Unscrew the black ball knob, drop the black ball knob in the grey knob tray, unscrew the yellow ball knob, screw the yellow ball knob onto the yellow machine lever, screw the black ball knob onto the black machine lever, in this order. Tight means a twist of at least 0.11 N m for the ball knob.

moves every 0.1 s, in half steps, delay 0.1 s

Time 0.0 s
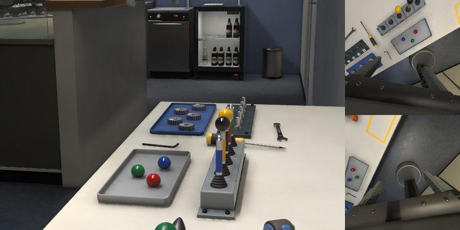C513 R401527488500600500418500442110e341446472 L490515582500600500418500442110e458443636

hold
R500504500 L500504500
R500518500e500518500 L500518500e500518500
R500536500e500536500 L500536500e500536500
R498550501e499548498 L500550500e501550502
R500554500e501550496 L500554500e502550501
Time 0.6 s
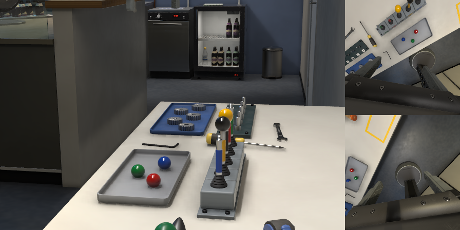C513 R401531488500600500418500442110e341450472 L490519582500600500418500442110e459446636

R500552500e501548498 L498550501e502548501
R500548500e501546498 L498548501e502546501
R498540501e500542500 L500542500e500544500
R498538501e498542501 L500538500e498542499
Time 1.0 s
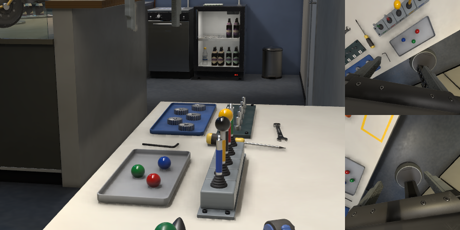C513 R402541488500600500419500442110e342460471 L490529582500600500418500442110e459456636

R499530498e495536506 L500528500e493536496
L498516499
hold
L498498501
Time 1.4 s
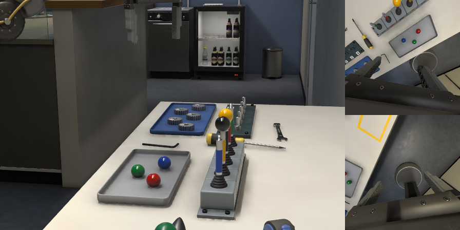C513 R402547488500600500418500442110e341466472 L490536582500600500418500442110e458463636

hold
R500502500
R500502500
L506504492500522500460e489482485
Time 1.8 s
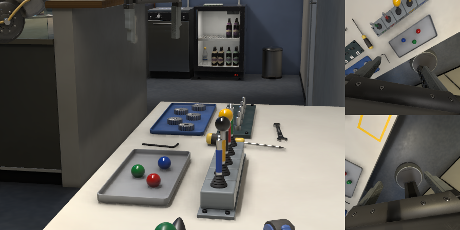C513 R401547488500600500418500442110e341466472 L490535582500600500418500442110e458462636

L516506478500564500460e483466463
L529510464500596500460e491466444
L537514451500608500460
L545518442500612500464e521496433
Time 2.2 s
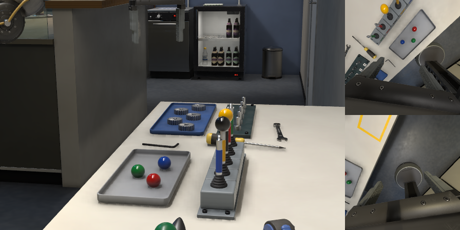C513 R401547488500600500418500442110e341466472 L493536579500600500403500474088e456458630

L547520442499612498500e528508433
L548520444498610499500e531516436
L546520444498610499500e533522438
L545520442499612498500e535526435
